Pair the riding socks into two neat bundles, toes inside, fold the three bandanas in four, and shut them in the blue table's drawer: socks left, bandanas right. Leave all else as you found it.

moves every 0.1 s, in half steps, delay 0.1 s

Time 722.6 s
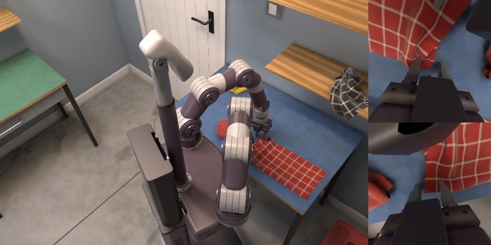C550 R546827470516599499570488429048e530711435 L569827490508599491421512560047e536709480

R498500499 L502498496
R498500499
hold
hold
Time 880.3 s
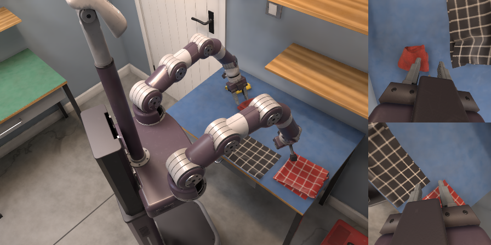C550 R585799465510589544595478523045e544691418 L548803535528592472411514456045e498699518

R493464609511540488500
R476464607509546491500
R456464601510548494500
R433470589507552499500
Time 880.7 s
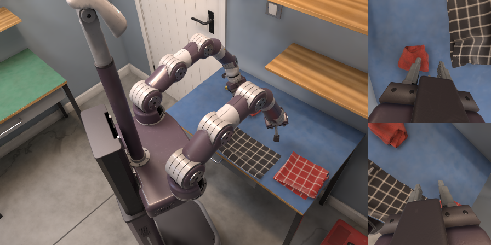C550 R581792489530585543595471490045e532689432 L548803535528592472411513456045e498699518

R408478572502552505500
R384486554497550514500e416488558 Le504504502
R361494538494548520500e413490545
R340500521490544524500e413490538
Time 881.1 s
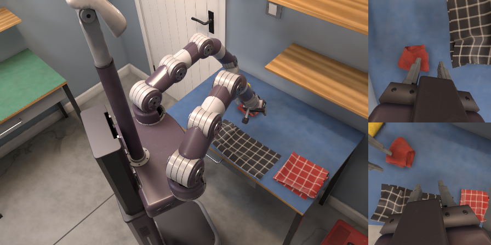C550 R557789502537588528586478455045e514686444 L548803535528592472411513456045e498699519

R331502504485540528500e416492531 Le502504501
R329504494484534530500e426494525
R339502488484526530500e434492518
R355500483485520528500e444496512
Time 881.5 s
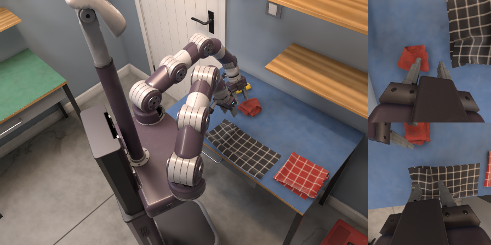C550 R521790502524597510575488435045e496683449 L548803535528592472411514456045e498699519

R380496483487514525500e459498506
R411496485490510520500e471502503 Le500500500
R447496488494506512500
R479498493496502507500
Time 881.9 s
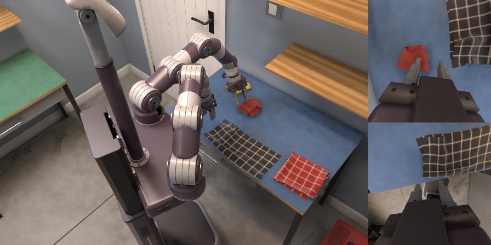C550 R500789499511599501570492429045e488682450 L548803535528592472411514456045e498699519

hold
R503498499
hold
hold
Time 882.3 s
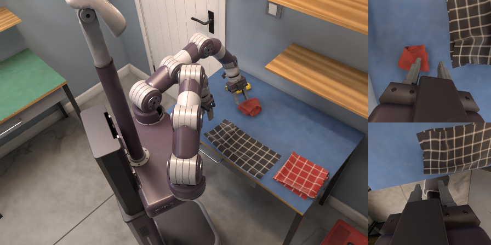C550 R500790499510600500570493429045e489683450 L548803535528592472411514456045e498699519

hold
hold
R500498496
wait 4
L505496498502502496500
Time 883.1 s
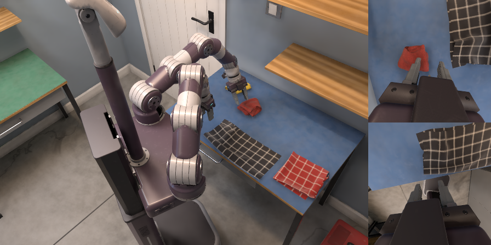C550 R500790498510600500570493429045e489683450 L548803535528592472411514456045e498699519

L513492498505506491500
L521488499507510486500
L527484500512514481500
L532482503516516479500
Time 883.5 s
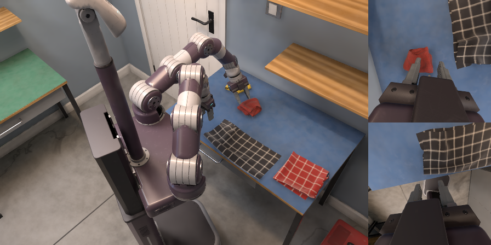C550 R500790499510600500570493429045e489683450 L553801535535590475410524464045e498698518

L536478505519516476500
L537474508525518474500
L536474512531520475500
L534472518535522476500
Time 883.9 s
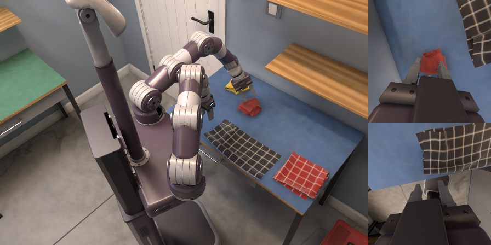C550 R500790499510600500570493429045e489683450 L561797538547587485412545483045e499694516

L526472523540522480500
L518474525544522485500
L511474526548522491500
L500476527548520498500
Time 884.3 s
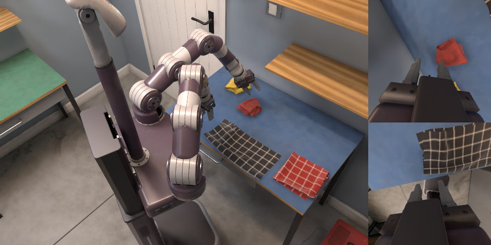C550 R500790499510600500570493429045e489683450 L565792543556583501417555510045e499691514

L488478528548518507500
L475484526544516514500
L461490523538510522500
L446494517530506529500
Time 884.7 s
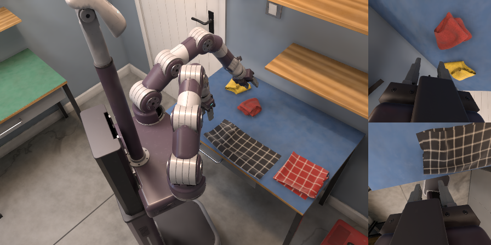C550 R500790498510600500570493429045e489683450 L560788550549584524416538539045e498686509

L433500503521502533500e501476485
L424506485511502540500e499478484
L419512465500504543500e499482484
L421512448490508540500e497484485
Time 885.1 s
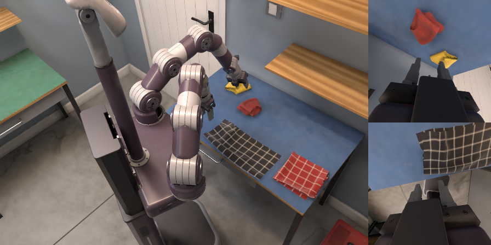C550 R500790499510600500570493429045e489683450 L545789548525592531410510543045e497680505

L430508436481512535500e495484488
Re500500500 L439506427475514530500e495488488
L449502424474514525500e497488489
Re501500503 L460498425472514519500e497492489
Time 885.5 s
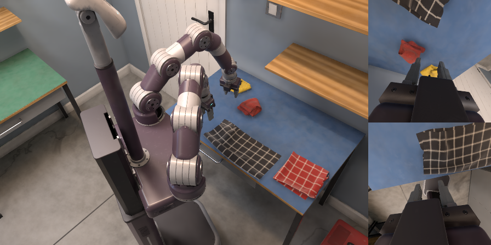C550 R500790498510600500570493429045e489683450 L532791533506599514414498551045e496677502

L472496429473512513500
L480494438476512508500
L486492450479510505500
L491492461485506503500
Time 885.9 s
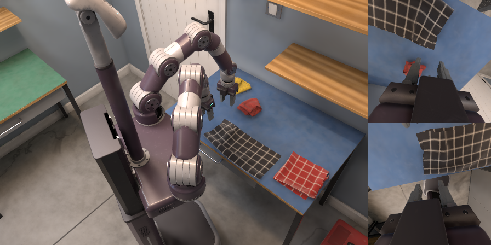C550 R500789498510600500570493429045e489683450 L527790521500600498419501558045e495675501

L495494475490504502500
L498498487
hold
L499498497
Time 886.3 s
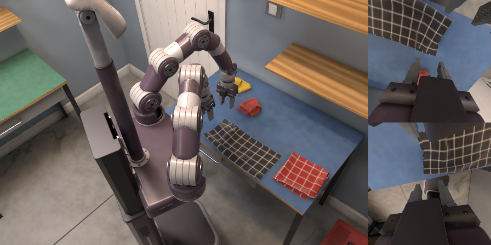C550 R500790499510600500570493429045e489683450 L526790517499600492420504560045e495675500

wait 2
R499502497 L499502497
R499514497e502518501 L498514499e500518504
R501530498e502534501 L498530499e498534504
R501542498e501548498 L499544497e497548501
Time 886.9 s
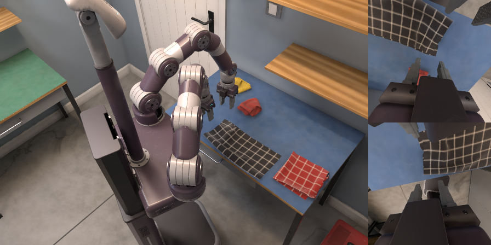C550 R500792498510600500570493429045e489686450 L526792517499600492420504560045e495678500

R499552497e500554500 L501550498e500556500
R497558496e500558504 L501556498e503558504
R498552499e501552503 L499550497e503552504
R499544497e500546500 L499544497e501546503
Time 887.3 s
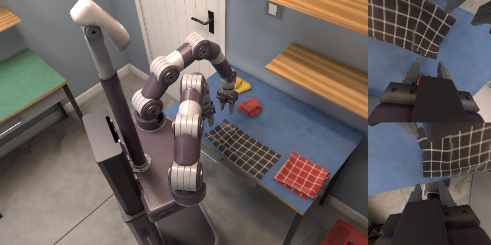C550 R500803498510600500570493429045e489695450 L527803517499600492420504560045e495687500

R499540497e500542500 L499540497e499544502
R499538497e500542500 L499538497e499544502
R499534497e501540498 L499534497e497540501
R499524497e500532496 L499524497e496532500
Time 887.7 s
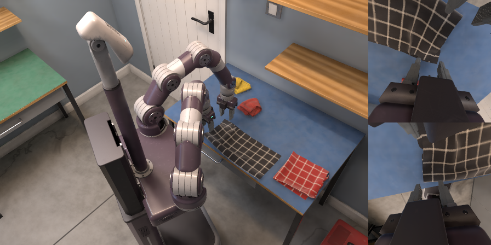C550 R500812499510600500570493429045e489705450 L527812517499600492420504560045e495697500

R499510497 L499508497
L499500497
hold
hold
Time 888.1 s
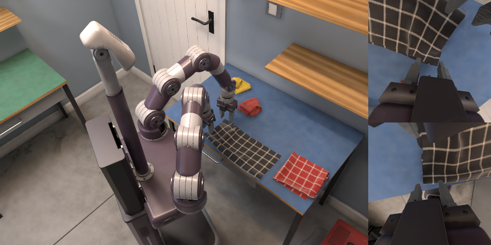C550 R500815498510600500570493429045e489709450 L526816517499600492420504560045e495701500

hold
R498506499500502500503 L499504502500502500503
R496514498500504500496 L498510504501504498493
R496520500500506500500 L499518506502504496500
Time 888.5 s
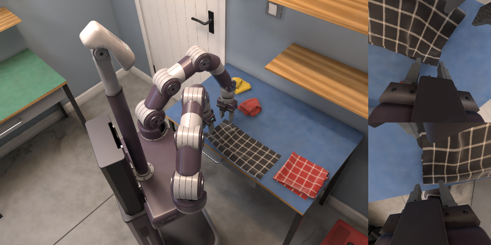C550 R500817499510600500570493429048e489710450 L526817517499600492421504561048e495702500

R496524500499508502497 L499522506503504495500
R496526498499508502500 L498526504
R497528496500506500500 L500526500502502496500
R498526499 L501524498
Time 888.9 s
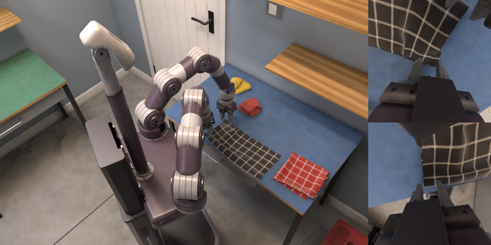C550 R499822499509600498566493425038e489715452 L526822519501600493422505563038e496706502

R498522499 L499520497501502498503
R499514497 L498514499
R499510497 L498510499500500500495
hold
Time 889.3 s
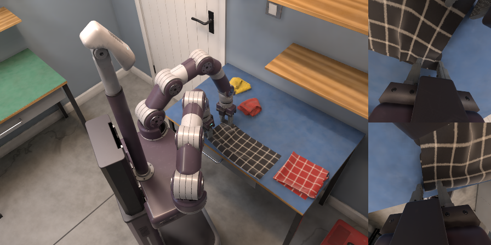C550 R499827499509600498565493425038e489718454 L527826519502600493423506563041e497709503

L499500497
hold
hold
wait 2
R499500497 L502500501503490499500
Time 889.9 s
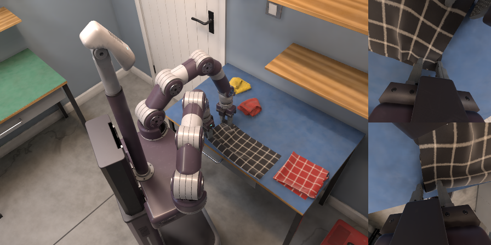C550 R499827499509600498565493425038e489718454 L527827519502600493423506563036e497709503

R499502497 L504502505503476499500
R501504498499500502500 L504502505502474501500
R501504498 L502502501
L501502498
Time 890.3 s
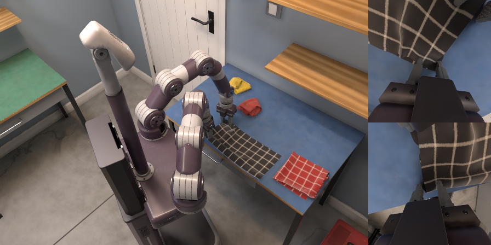C550 R500828499508600498565493425038e489719454 L527828520503600494415505552036e498710503

R499502497 L499504497
R499504497 L499504497501500498500
R499504497 L499504497
R499504497
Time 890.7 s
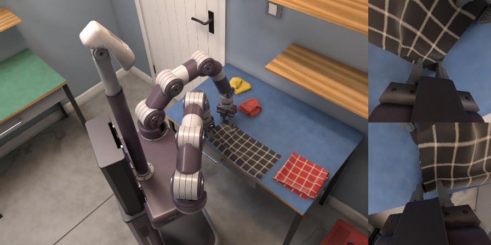C550 R500829499508600498565493425038e489720454 L528828520503600495415505552036e498710503

hold
hold
hold
R500504496499500497496 L500504496498500499494
R501504494
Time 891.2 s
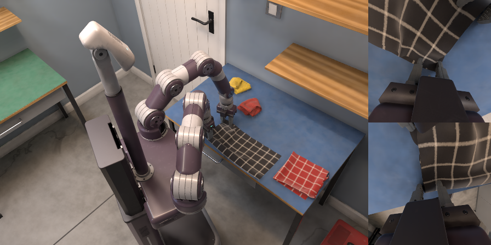C550 R500829499508600498565493425038e489720454 L528828520503600495415505552036e498710503

R504504493498500499495 L503502495498500499496
R505504491496500498500 L505502494
R505504491496500498493 L506502492498500499495
R506504489497500496500 L506502492497500496500
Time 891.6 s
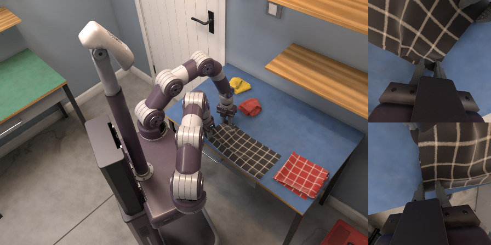C550 R500829499509600497565492425024e489720454 L528829520503600495414505551022e498711503

R506502489497500496496 L505502494497500496496
R506502489496500495500 L505502494
R506502492496500495495 L505502494497500496495
R506504492496500495500 L505502494
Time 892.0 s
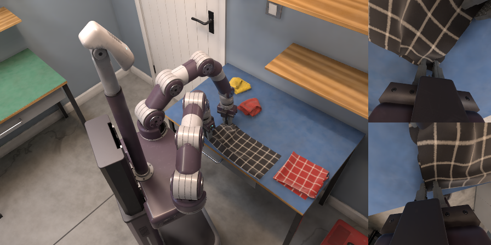C550 R501829498511599495565490425015e489720454 L529829519504600494414507551014e498711503

R505502491496500495495 L505502494497502496496
R506502489496500495500 L505504494497502496500
R505502491496500495496 L505502494496500495497
R506502492494500495500 L507502495497500494500
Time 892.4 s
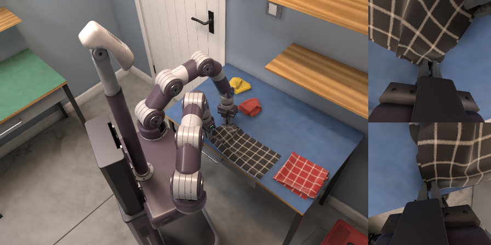C550 R501829497513599493565486425011e489721454 L530829518507600493415510551006e498711503

R504502493495500497495 L507502495497500494497
R504502493 L505502494
hold
R503502495 L503502495
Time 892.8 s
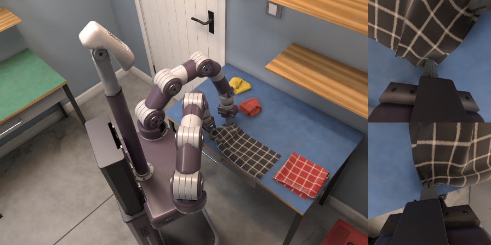C550 R502829496515598490565483426002e489721455 L531829518510599491415513551000e497711503

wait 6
R500504496
hold
hold
hold
R501502494 L499504497
hold
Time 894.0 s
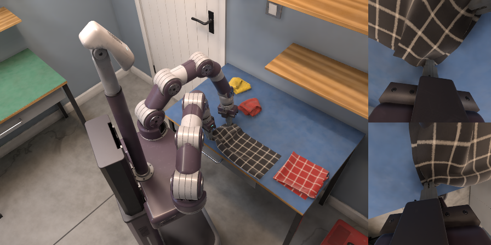C550 R502829496515598491565483426002e489721455 L531829518510599491415513551000e497711503

hold
L500502496498500499500
hold
hold
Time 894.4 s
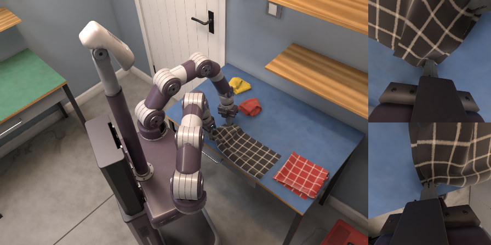C550 R502829496515598491565483426002e489721454 L531829518510599491415514551000e496712502

R502504496
hold
R500502496
L499504497
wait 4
L500502496
hold
hold
hold
L499504497
hold
hold
hold
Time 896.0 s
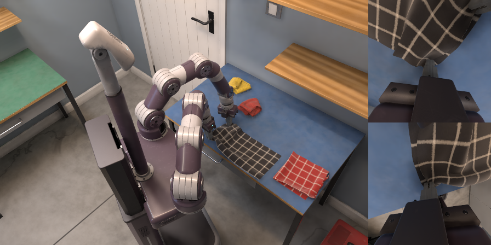C550 R502829496515598490565483426002e489721455 L531829518510599491415514551000e496712502

R502504496
L499502497
R500502496
hold
L500504496
hold
hold
L499502497
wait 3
L500504496
hold
R502504496
L499502497
R502502496
